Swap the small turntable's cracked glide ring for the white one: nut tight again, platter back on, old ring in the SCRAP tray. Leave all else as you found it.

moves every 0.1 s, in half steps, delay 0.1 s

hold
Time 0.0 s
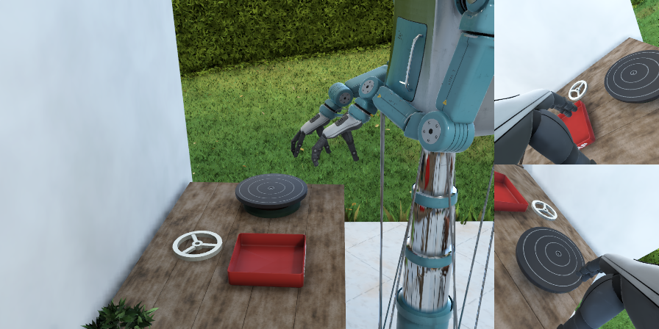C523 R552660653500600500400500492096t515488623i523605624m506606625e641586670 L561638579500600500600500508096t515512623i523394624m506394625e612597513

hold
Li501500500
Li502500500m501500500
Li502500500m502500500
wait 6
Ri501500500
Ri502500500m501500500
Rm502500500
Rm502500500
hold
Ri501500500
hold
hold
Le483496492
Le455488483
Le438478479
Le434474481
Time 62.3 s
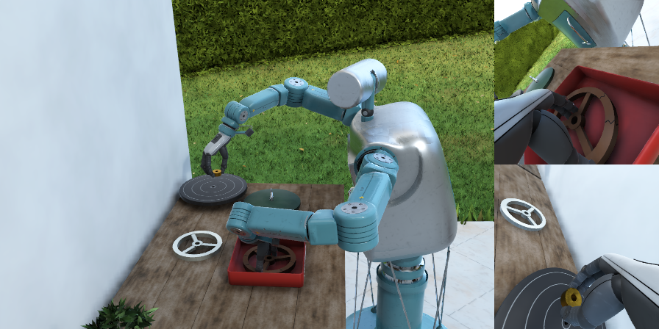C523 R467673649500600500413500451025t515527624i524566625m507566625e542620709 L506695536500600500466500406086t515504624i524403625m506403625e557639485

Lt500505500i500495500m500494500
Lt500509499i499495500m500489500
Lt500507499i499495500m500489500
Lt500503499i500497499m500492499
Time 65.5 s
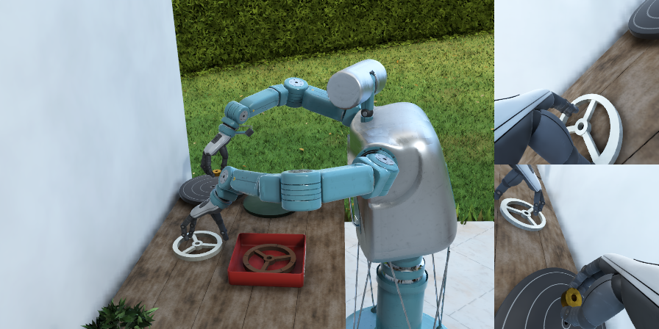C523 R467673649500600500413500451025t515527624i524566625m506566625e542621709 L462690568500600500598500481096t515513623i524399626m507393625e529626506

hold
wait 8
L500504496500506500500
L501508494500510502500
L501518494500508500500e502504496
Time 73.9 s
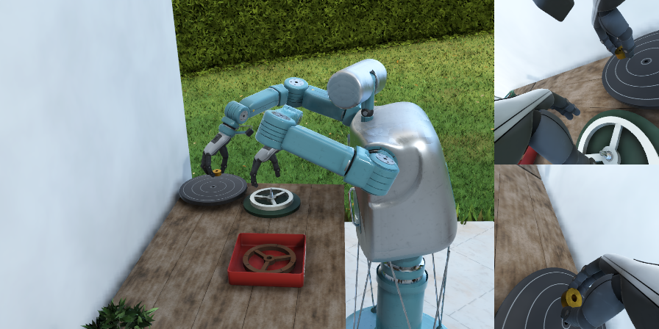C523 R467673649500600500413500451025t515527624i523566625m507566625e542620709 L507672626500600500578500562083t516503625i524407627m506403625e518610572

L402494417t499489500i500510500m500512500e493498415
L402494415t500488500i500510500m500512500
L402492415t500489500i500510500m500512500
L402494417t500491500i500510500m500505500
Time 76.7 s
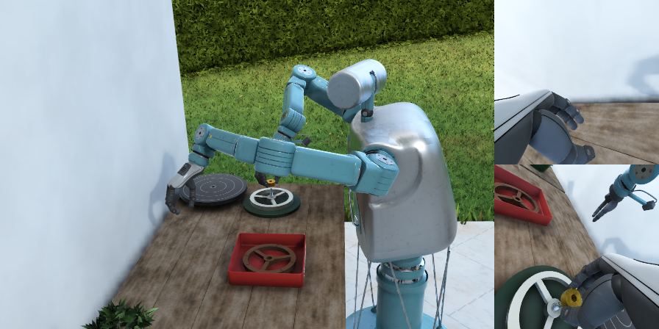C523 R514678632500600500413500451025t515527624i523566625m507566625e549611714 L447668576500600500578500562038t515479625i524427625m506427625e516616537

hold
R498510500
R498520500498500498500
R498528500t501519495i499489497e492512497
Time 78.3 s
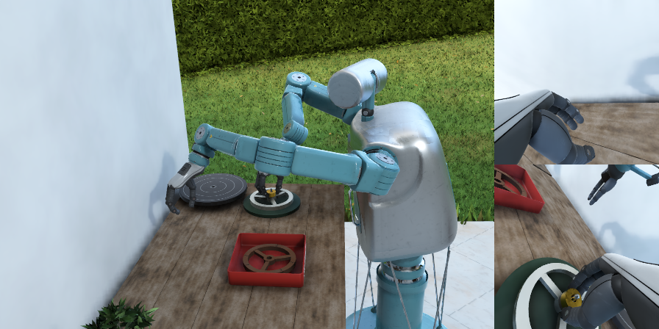C523 R514687632501600499404501473025t514526624i524565625m507566625e545616710 L447668576500600500578500562038t515479625i524427625m506427625e516616537

R498502500502614500500
R498502500500616500500e469498396
R498502500502616500500
R500502502502616500500t504520494
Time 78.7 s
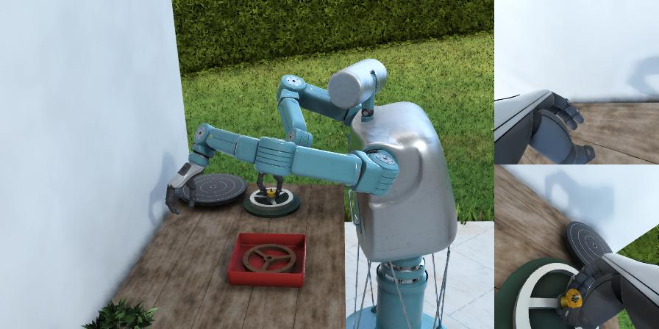C523 R514687632501600499414501551025t513526624i524565625m507565625e537614691 L447668576500600500578500562038t515479625i524427625m506427625e516616537

R500500500502616500500e481536432
R498500500502616500500e477572451
R500502500502616500500
R500502502502616500500t505521494e493532467
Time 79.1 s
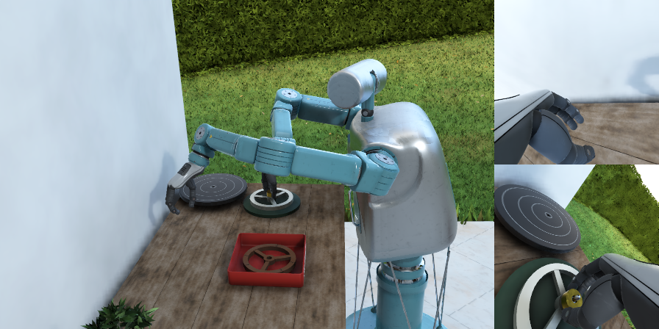C523 R514688632501600499481501598025t513526624i524565625m507566625e532622676 L447668576500600500578500562038t515479625i524427625m506427625e516616537

R500502500502614500500e499510474
R500500500500614500500
R500500500500616500500
R498502500500616500500
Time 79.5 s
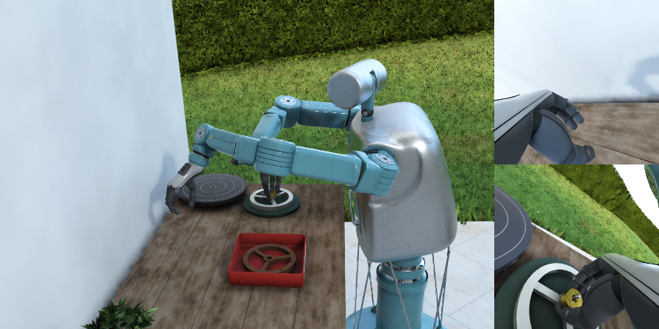C523 R514688632500600500560500580025t514526624i524565625m507566625e531628671 L447668576500600500578500562038t515479625i524427625m506427625e516616537

R498500500500614500500
R498500500498614500500e502500557
R498502502498616500500
R498500502500616500500t505520494
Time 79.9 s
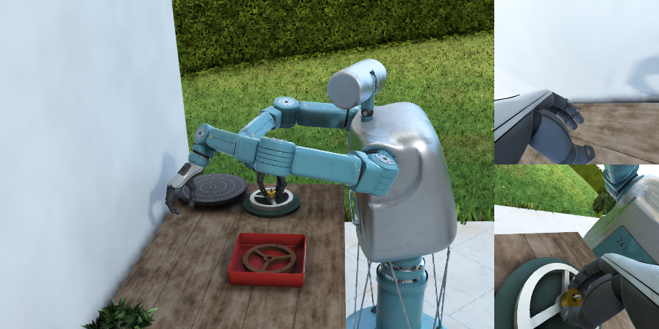C523 R514688632500600500598500520025t514527624i524566625m507567625e531631679 L447668576500600500578500562038t515479625i524427625m506427625e516616537

R498500500500616498500
R498500500500614500500
R500500502498614500500
R500500502498612500500t503514496i498491498m499493498
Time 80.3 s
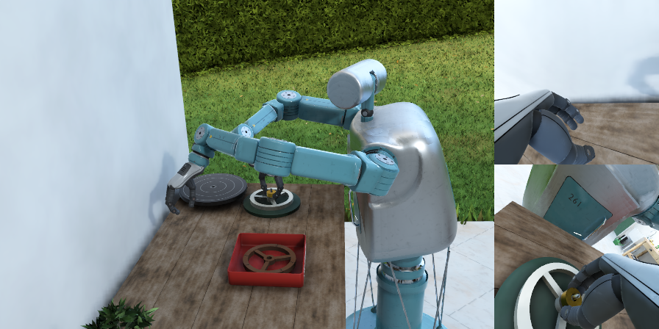C523 R514688632500600501574500432025t515527624i524566625m507567625e535629697 L447668576500600500578500562038t515479625i524427625m506427625e516616537

R500500502498598500500t501505499i499497499m500498499
R500500500498576502500t500499500i500501500m500501500
R500500500498542502500m500501500
R500500500500512500500t500498500i500502500m500502500
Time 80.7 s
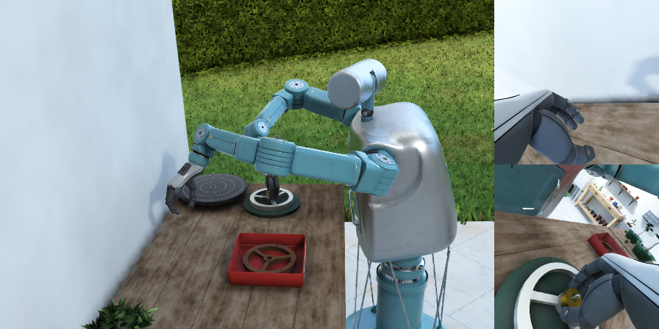C523 R514688632500600500519500402028t515525624i524568626m507568625e543623712 L447668576500600500578500562038t515479625i524427625m506427625e516616537

R500500500500486500500t500498500i500502500m500502500
R500500500500466500500t500495500i500505500m500505500
R500502500500436500500t500496500
R498500500500408500500
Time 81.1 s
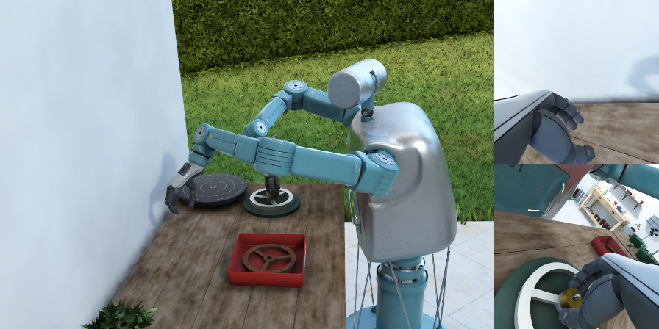C523 R514688632500600500533500406035t515522624i524572626m507572625e543624712 L447668576500600500578500562038t515479625i524427625m506427625e516616537

R498500498500394500500
R500500498500390500500
R502500500500390500500
R500500500500392502500
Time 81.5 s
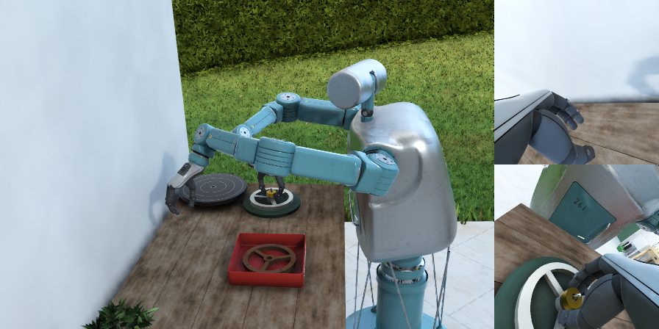C523 R514688632501600499589499455038t515521624i524573626m506574625e534631696 L447668576500600500578500562038t515479625i524427625m506427625e516616537

R500500500500392502500
R500500500502390502500
R500500500502390502500e495502435
R500500500502392502500e501486452
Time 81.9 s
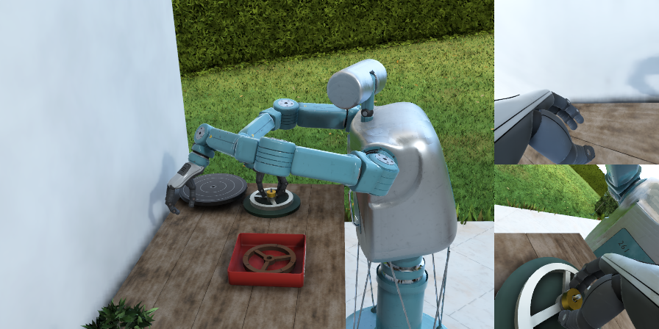C523 R514688632501600499597500523038t515520624i524573626m506574625e531632679 L447668576500600500578500562038t515479625i524427625m506427625e516616537

R500500500500392502500
R500498500500392502500e504466478
R500500500500392500500
R500500500500392500500
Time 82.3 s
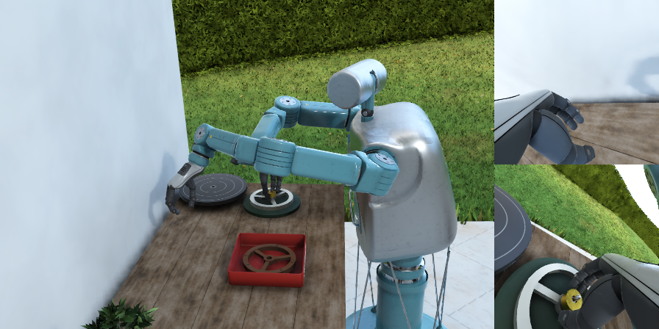C523 R514688632500600499543501590038t515520624i524573626m506574625e531628672 L447668576500600500578500562038t515479625i524427625m506427625e516616537

R500498500500392500500
R500498498500392500500
R500500500500392500500e515450534
R500500500500392500500e520444544
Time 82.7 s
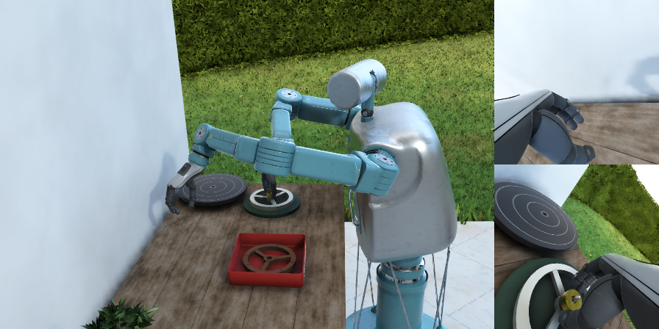C523 R514687632500600500465500594038t515520624i524573626m506574625e532623676 L447668576500600500578500562038t515479625i524427625m506427625e516616537

R500500500500394500500
R500500500498394500500
R500500502498392500500
R502500502500392500500e530498598
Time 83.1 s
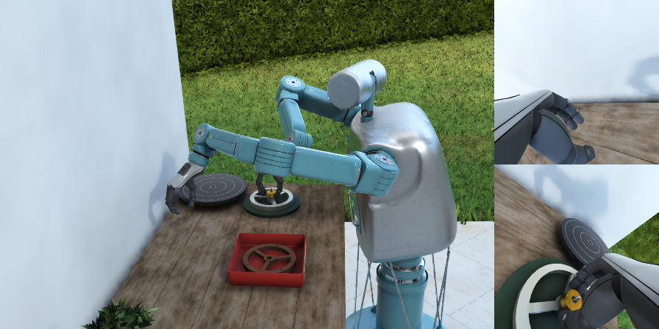C523 R513688632500600500414500550038t515520624i524573626m506574625e536615688 L447668576500600500578500562038t515479625i524427625m506427625e516616537

R502500500500392500500
R500498500500396500500t500504500i500497500m500497500
R498500502500418500500t500506500i500494500m500495500
R498500502498446500500m500495500e524504543
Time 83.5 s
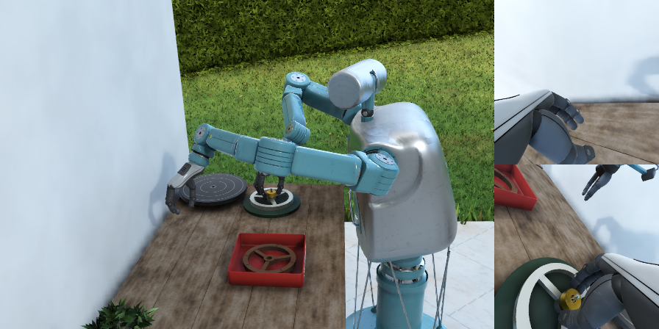C523 R514687632500600500406500467035t515522624i524572626m506572625e543616708 L447668576500600500578500562038t515479625i524427625m506427625e516616537

R498500500498474500500t500504500i500494500m500495500
R498500500500492500500t500499500i500494500m500495500
Ri500494500m500495500
Ri500500499m500498500
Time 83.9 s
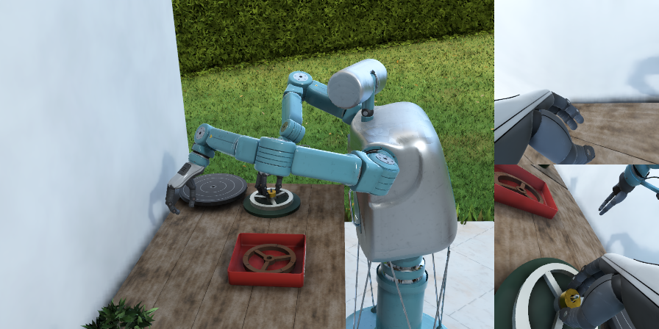C523 R514687632500600500413500451027t515524625i524566626m506566625e546616714 L447668576500600500578500562038t515479625i524427625m506427625e516616537

R500500500500504498500t500509499i499496499m500498499
R502502502500524498500t501517496i499493498m500495498
R500500500500548500500t501522494i498489497m499492496
R500502500500578500500
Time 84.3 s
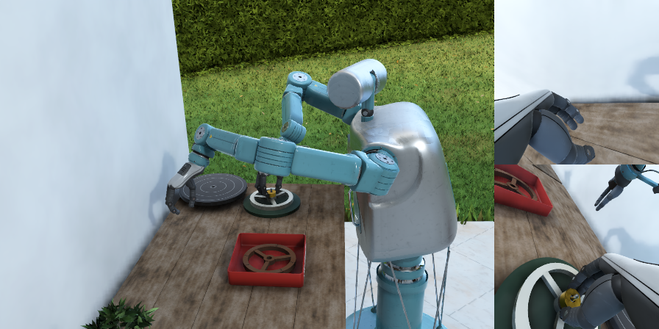C523 R514687632501600500408501461024t515526624i525565626m507565625e546616712 L447668576500600500578500562038t515479625i524427625m506427625e516616537

R500502500500602500500t502520494i498488496m499491496
R498500500502612500500m500491497e463486394
R498500500502614500500
R500500500502616500500
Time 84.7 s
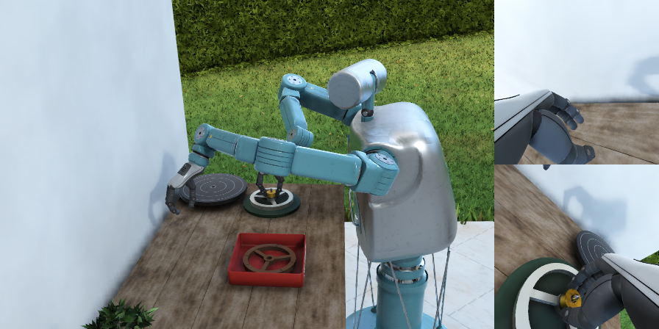C523 R514687632501600500405501532024t514526624i524564625m506564625e538614696 L447668576500600500578500562038t515479625i524427625m506427625e516616537

R500500500500616500500
R498500500500614500500
R498500500500614500500t505521494i498490497e483546448
R498500500502616500500
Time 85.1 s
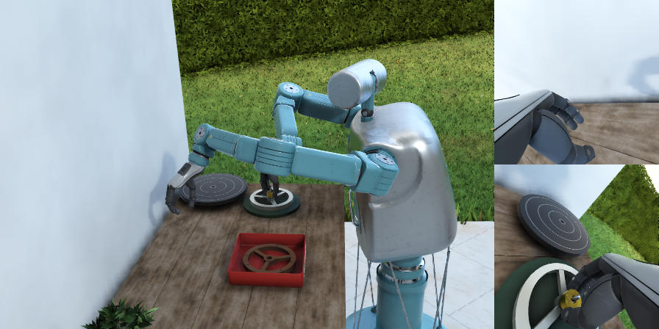C523 R514687632500600499461501592023t513526624i525564625m506565625e534618678 L447668576500600500578500562038t515479625i524427625m506427625e516616537

R498500500502616500500
R498500500500614500500
R498500500500614500500
R498500500500614500500
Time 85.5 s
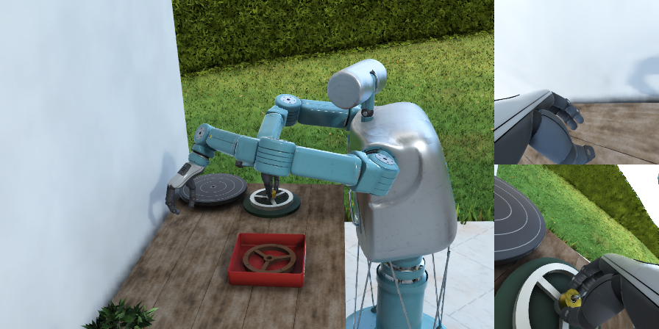C523 R514687632501600500542500591023t514526624i525564625m506565625e531626671 L447668576500600500578500562038t515479625i524427625m506427625e516616537

R498502500500616502500
R496500502500616502500
R496500502498616500500
R496502502498616500500
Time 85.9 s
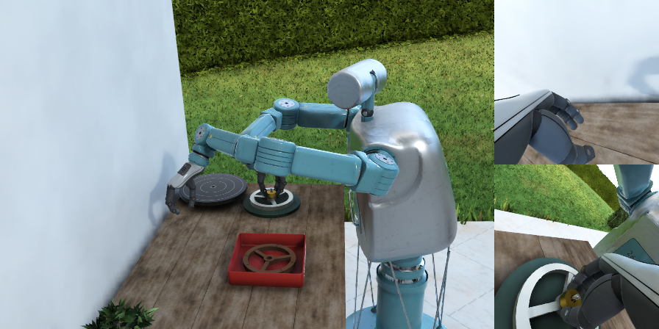C523 R514687632500600500592500540023t515526624i525565625m506565625e531631675 L447668576500600500578500562038t515479625i524427625m506427625e516616537

R498502502500616500500
R498500502500616500500e520508601
R498500502500616500500
R498500504498616502500
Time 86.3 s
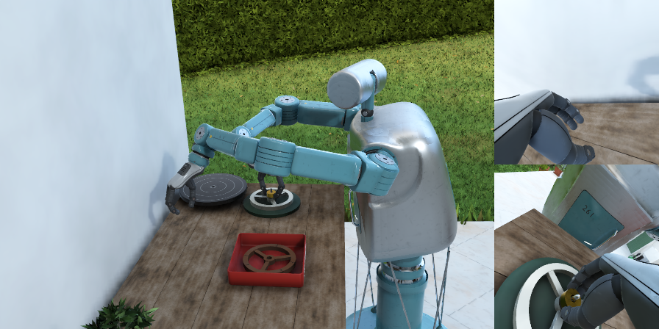C523 R514688632501600501586500449023t515527624i525565625m506565625e533633693 L447668576500600500578500562038t515479625i524427625m506427625e516616537

R498500504498612502500t504515496i498491497m500493497
R498500502498598500500t501505499i499497499m500498499
R498500502498576500500t500499500i500501500m500501500
R500500502498544502500t500499500i500501500m500501500
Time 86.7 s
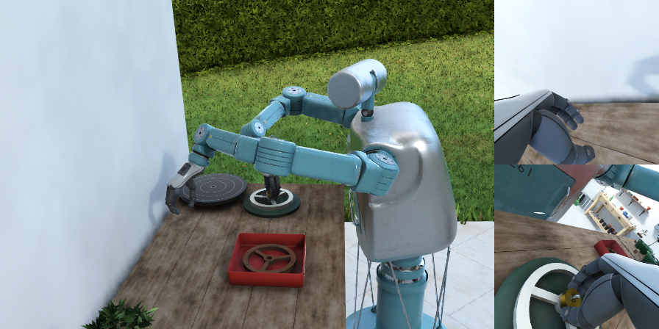C523 R514688632501600500529500404025t515526624i524566625m506566625e541629711 L447668576500600500578500562038t515479625i524427625m506427625e516616537

R500500502498514502500t500498500i500501500m500501500
R498500502500488500500t500498500i500502500m500502500
R498500500500466500500t500495500i500507500m500506500
R498502500500434502500i499507500m500507500
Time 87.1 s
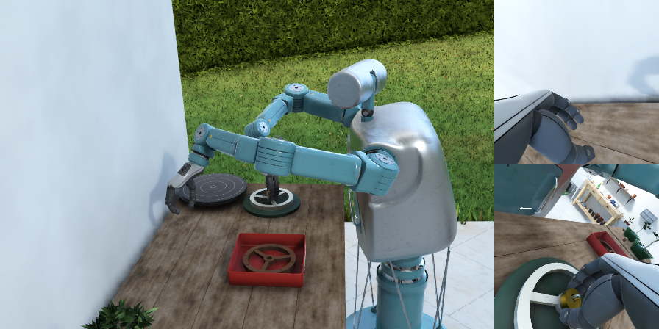C523 R514688632501600500524500403030t514524624i525568626m506568626e543627714 L447668576500600500578500562038t515479625i524427625m506427625e516616537

R500502500500406500500t501497500i499505500m500505500
R500500498500394500500i499501500m500501500
R500498498500392500500
R500500500500392500500
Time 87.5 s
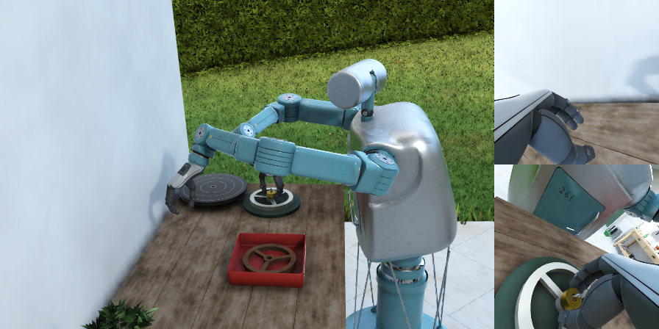C523 R514688632500600499579499438039t515520624i524574626m506574626e536633702 L447668576500600500578500562038t515479625i524427625m506427625e516616537

R500502500500390500500
R500500500500390502500e485488410
R500498500502392502500
R500498500502392502500
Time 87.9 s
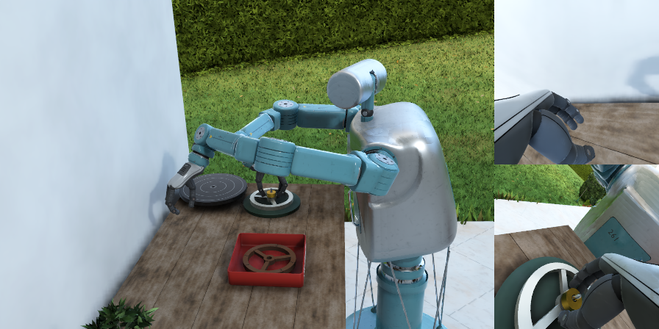C523 R514688632501600499599499513039t515520624i524574626m506573626e531634683 L447668576500600500578500562038t515479625i524427625m506427625e516616537

R500500500500392502500e501478452
R500500500500392502500
R500500500500392502500e504468478
R500500498500392500500
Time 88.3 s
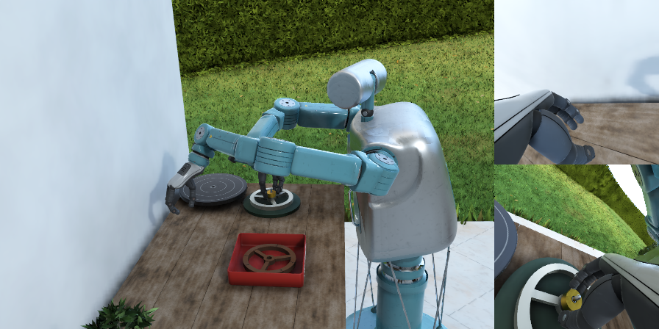C523 R514688632500600499568500573039t515520624i524574626m506573626e531630672 L447668576500600500578500562038t515479625i524427625m506427625e516616537

R500500500500392500500
R500500500500392500500
R500500500500392500500
R500500500500392500500e516444536
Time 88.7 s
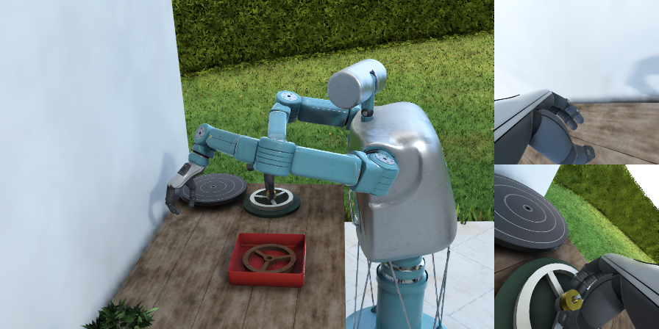C523 R514688632500600500485500599039t515520624i524574626m506573626e532624674 L447668576500600500578500562038t515479625i524427625m506427625e516616537

R500500500500392500500e524430543
R502500500500392500500
R502500500498392498500e516492582 Le500502500
R500500500498392498500
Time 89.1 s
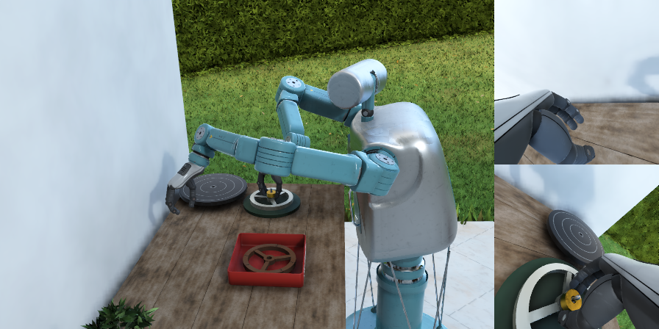C523 R514688632500600500419500558039t515520624i524574626m506573626e536613683 L447668576500600500578500562038t515479625i524427625m506427625e516616537

R500500500500394500500
R500500500500394500500
R500500502498396500500t500503500i500496500m500497500
R500500502498418500500t500505500i500494500m500495500e535508574
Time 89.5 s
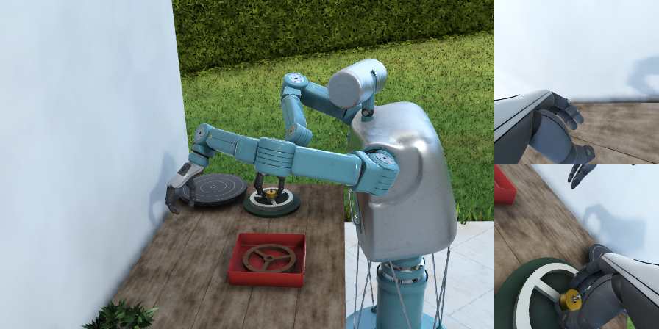C523 R514688632501600500401501484039t515520624i524574626m506573626e541615703 L447668576500600500578500562038t515479625i524427625m506427625e516616537

R498500502498446502500t500505500i500494500m500495500
R498500500500472500500t500504500i500494500m500494500
Rt500499500i500494500m500495500
Ri500498500m500494500
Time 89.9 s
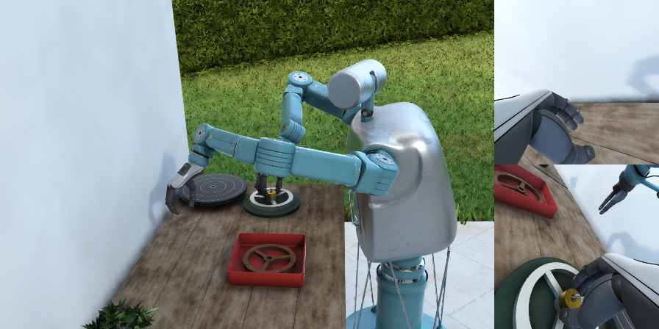C523 R514688632500600500413500450028t516524624i524567626m506567626e546616714 L447668576500600500578500562038t515479625i524427625m506427625e516617537

Rt500505499i500497499m500498499
R500500500500504500500t501513497i499494498m500496498
R500500500500524500500t501520495i499490497m500492496
R500500500500548500500t501519495i498489497m500491496
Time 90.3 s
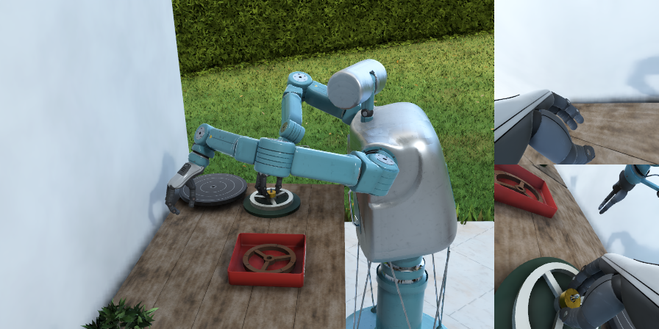C523 R514688632500600500412500453026t515525624i524566626m506565625e546616713 L447668576500600500578500562038t515479625i524427625m506427625e516617537

R500500500500578500500t502519495i498489497m499490496
R500500500500602500500t502513497i499492498m499493498e462488406
R500500498500612500500t502514497
R500500498502614500500t503517496i499491497m500493497
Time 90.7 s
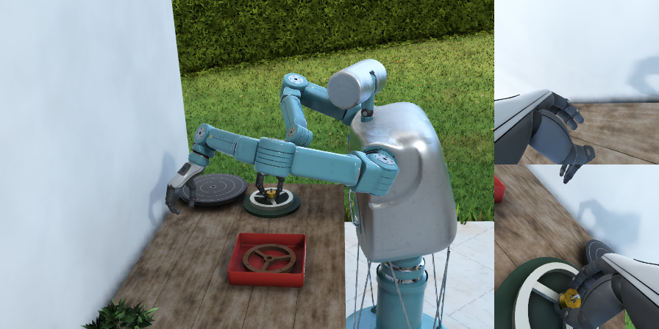C523 R514688632501600499401501512025t514525624i524565626m506564625e540615702 L447668576500600500578500562038t515479625i524427625m506427625e516616537

R500500500502616500500t503519495i498490497m500492497e474508401
R498500500502616500500t504520494m500491496
R498500498500616500500
R498500498500616500500e483546446
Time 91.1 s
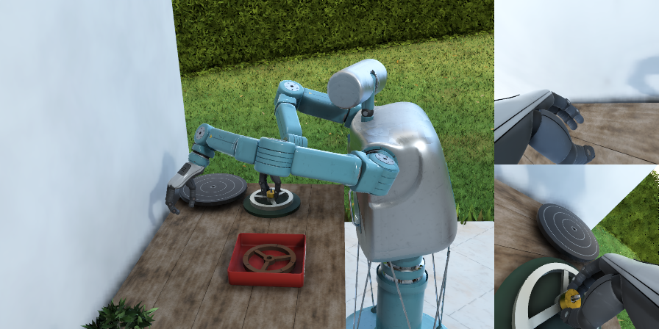C523 R514688632500600500442500582024t514525624i524564625m506564625e534617682 L447668576500600500578500562038t515479625i524427625m506427625e516616537

R498500500500614500500
R498500500500614500500
R498500500500616500500
R496500500500616500500t506520495
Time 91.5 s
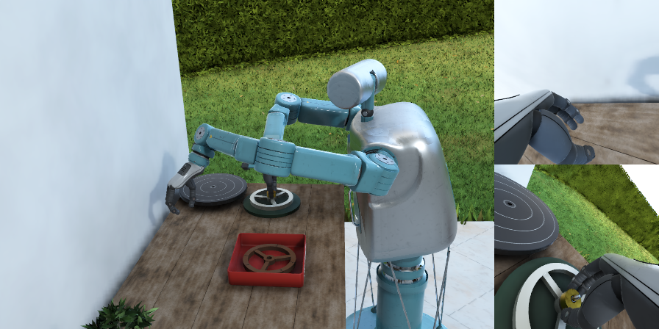C523 R514688632500600500522500598024t513525624i524564625m506565625e532625672 L447668576500600500578500562038t515479625i524427625m506427625e516616537

R496500500500616500500
R496500500498616500500
R496500502498616500500
R496500502500616500500e503494553
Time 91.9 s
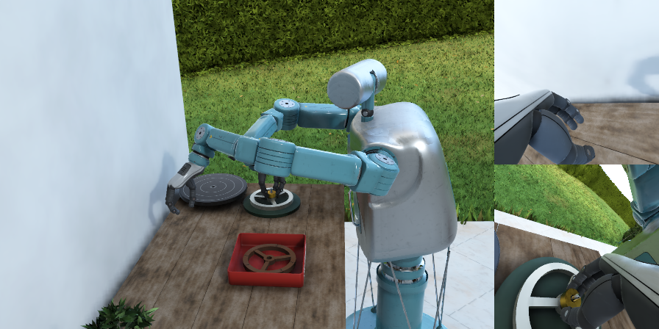C523 R514688632500600500587500549024t515526624i524565626m506565625e531631673 L447668576500600500578500562038t515479625i524427625m506427625e516616537

R496500502500616500500
R496500502500616500500
R498500504498618500500
R498500504498618500500
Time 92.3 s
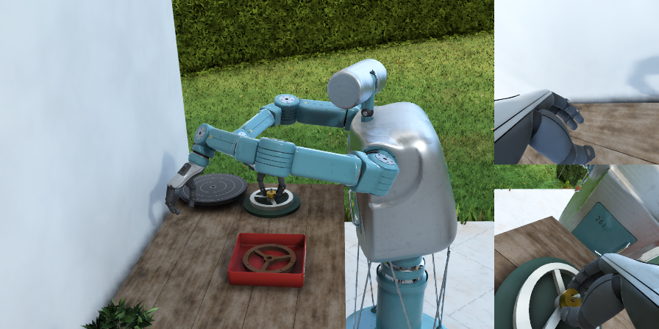C523 R514688632500600501595500469024t515526624i524565626m506565625e532630686 L447668576500600500578500562038t515479625i524427625m506427625e516616537

R498500504498616500500
R498500504498614500500t504515496i499491497m500493497
R498500504498598502500t501505499i499497499m500498499
R498500502498576502500t500499500i500501500m500501500
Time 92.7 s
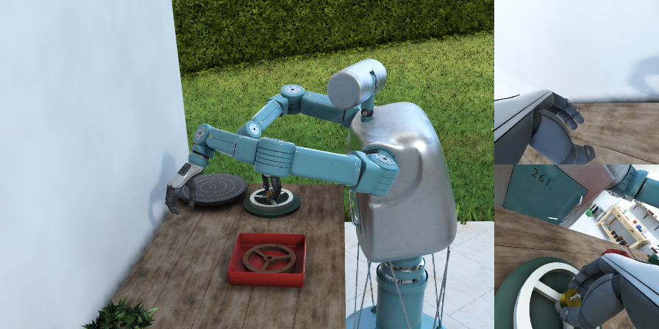C523 R514688632501600501542500409025t515526624i524565626m506565625e539627707 L447668576500600500578500562038t515479625i524427625m506427625e516616537

R500500502498544500500t500498500i500501500m500501500
R498500502498514500500t501498500i500502500m500501500
R498500502498488500500t501498500i500502500m500502500
R498500500500466500500t500495500i500507500m500506500
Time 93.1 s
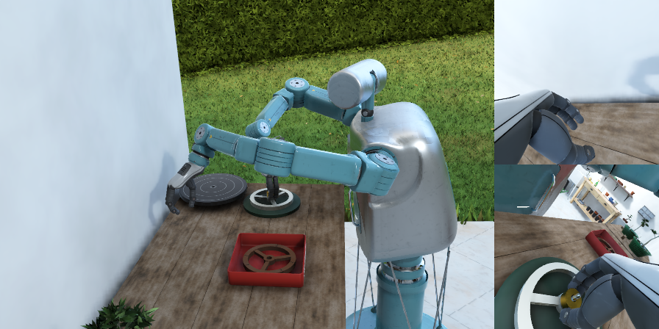C523 R514688632501600500517500402029t515524624i524567626m506568626e544622713 L447668576500600500578500562038t515479625i524427625m506427625e516616537

R498500500500436502500t500497500m500506500
R498500500500408502500i499504500
R500500500500394500500m500501500
R500500498500392500500
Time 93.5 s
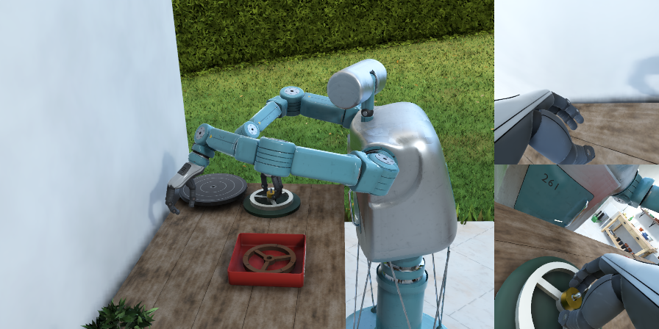C523 R514688632500600500565500424039t515520624i524574626m506574626e538628706 L447668576500600500578500562038t515479625i524427625m506427625e516616537

R500500498500392500500
R500500500500392500500
R500500500500390500500
R500500500502390502500
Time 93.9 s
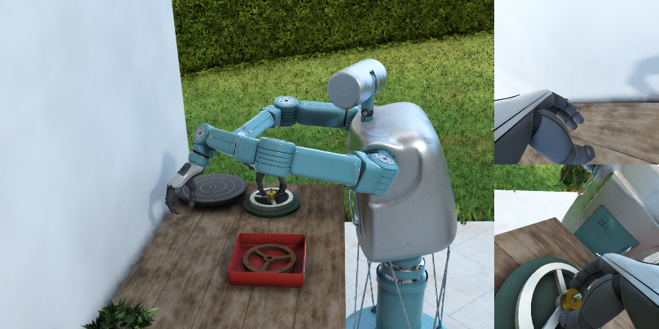C523 R514688632501600499600499493039t515520624i523574626m506574626e532632687 L447668576500600500578500562038t515479625i524427625m506427625e516616537

R500500500502392502500e496504439
R498500500502392502500e501492454
R498500498500392502500e504472464
R500500500500392502500
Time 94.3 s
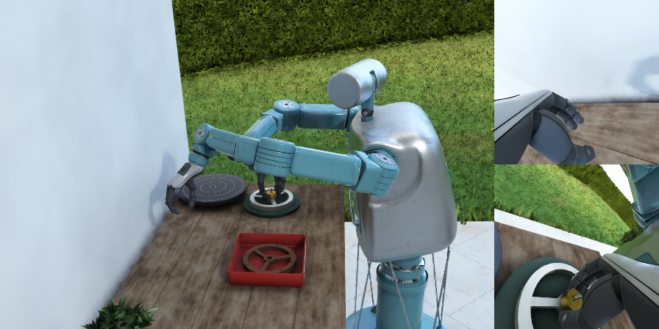C523 R513688632500600500575500567039t515520624i523574626m506574626e530632674 L447668576500600500578500562038t515479625i524427625m506427625e516616537

R502500500500392500500
R500500500500392500500
R500500500500392500500
R500500500500392500500
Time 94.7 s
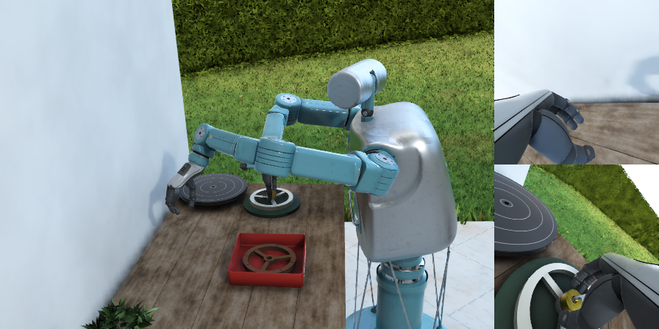C523 R513688632500600500505500600039t515520624i523574626m506574626e531626672 L447668576500600500578500562038t515479625i524427625m506427625e516616537

R500500500500392500500e515448534
R500500500498392500500e521438546
R500498500500392500500
R502498500500394500500
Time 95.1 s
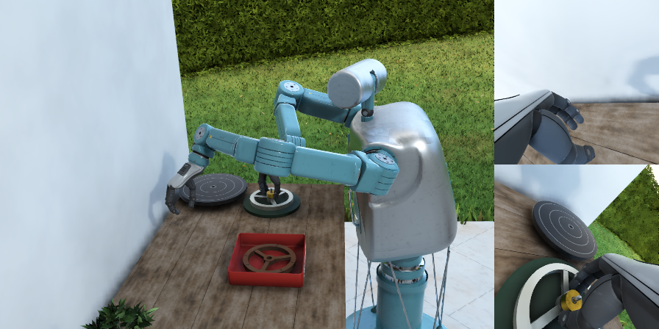C523 R513688632500600500432500573039t515520624i523574626m506574626e534616680 L447668576500600500578500562038t515479625i524427625m506427625e516616537

R500502502500394498500
R500500500500392498500
R500500500498392500500
R500500500498396500500t500502500i500496500m500497500
